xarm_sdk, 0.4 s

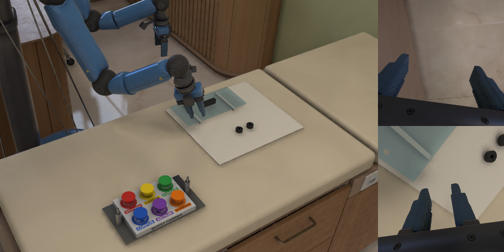R 507 -513 882, 35 0 -94, 87 -37 32, 32. L 529 67 816, 0 0 -100, 0 100 0, 94. Base. Camera 30 -1774 1925, 26 73 -63, 95 -30 4
right.set_servo_cartesian([506.5, -513.3, 882.0, 161.0, -7.6, 69.3])
right.set_gripper_position(291)
left.set_servo_cartesian([529.4, 67.4, 815.7, 180.0, 0.0, -180.0])
left.set_gripper_position(850)
base.move(0.0, 0.0, 0.0)

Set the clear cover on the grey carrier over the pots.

right.set_servo_cartesian([570.2, -431.5, 879.5, 169.5, -25.1, 36.0])
left.set_servo_cartesian([529.3, 67.3, 815.7, 180.0, 0.0, -180.0])
base.move(0.1, 0.0, 0.0)
